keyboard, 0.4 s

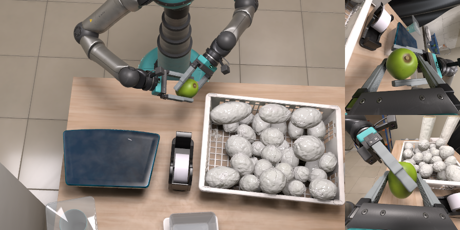R 98 1487 738, 92 40 1, -3 10 -99, 71. L 77 1488 729, -63 44 -64, -54 -84 -5, 80. Camera 1709, 2 92 39, 100 -2 0

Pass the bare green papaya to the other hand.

R> a5 f1 s4 e1 x3 L> d36 r24 w36 l1 x1
